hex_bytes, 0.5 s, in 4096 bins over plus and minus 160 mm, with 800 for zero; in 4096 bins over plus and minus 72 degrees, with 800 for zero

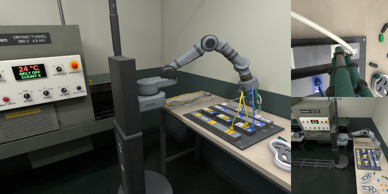R 683 439 925, 40 91 -13, 86 -42 -29, 16. Base. Camera 1385, -2 34 94, 100 5 0

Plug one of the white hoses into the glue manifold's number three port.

7FB787915807809806FFF800800800
